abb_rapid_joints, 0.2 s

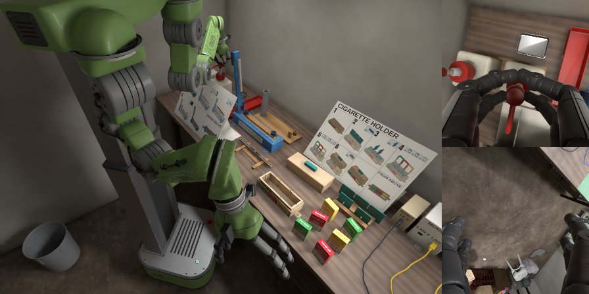R joints 30 -35 89 79 127 139 106, 438 -405 360, 37 -21 -90, 91 -12 40, 126, tips 18 -74 147, 18 74 147, -18 74 147, -18 -74 147. L joints 91 -14 72 60 144 115 -159, 87 706 269, 4 40 -91, 86 -48 -17, 0, tips 18 9 142, 18 -3 140, -18 -19 146, -18 19 146. Torso joints 824. Base. Camera 434 -630 898, -19 70 -69, 97 25 -1
T_ROB_R: MoveAbsJ [30.3,-35.0,89.2,79.4,126.9,138.9,106.4], vmax, fine, tool0;
T_ROB_R: g_MoveTo 126.1;
T_ROB_R: Set_thumb [18.4,-73.8,146.7];
T_ROB_R: Set_index [18.4,73.7,146.7];
T_ROB_R: Set_middle [-18.4,73.7,146.7];
T_ROB_R: Set_ring [-18.4,-73.7,146.7];
T_ROB_L: MoveAbsJ [90.7,-14.2,71.8,60.5,144.4,115.4,-159.2], vmax, fine, tool0;
T_ROB_L: g_MoveTo 0.0;
T_ROB_L: Set_thumb [18.5,9.1,142.4];
T_ROB_L: Set_index [18.4,-3.5,140.2];
T_ROB_L: Set_middle [-18.4,-19.2,145.8];
T_ROB_L: Set_ring [-18.4,19.2,145.9];
Set_torso [824.2];
Set_base [0.0,0.0,0.0];

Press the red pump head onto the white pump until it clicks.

T_ROB_R: MoveAbsJ [30.2,-35.1,89.2,79.4,126.9,138.9,106.4], vmax, fine, tool0;
T_ROB_R: Set_middle [-18.4,73.6,146.7];
T_ROB_R: Set_ring [-18.4,-73.6,146.7];
T_ROB_L: MoveAbsJ [91.8,-12.7,71.6,58.7,145.7,116.9,-160.7], vmax, fine, tool0;
T_ROB_L: g_MoveTo 21.0;
T_ROB_L: Set_thumb [18.5,18.9,146.4];
T_ROB_L: Set_index [18.4,-17.5,146.4];
T_ROB_L: Set_middle [-18.4,-17.8,146.5];
T_ROB_L: Set_ring [-18.4,17.8,146.5];
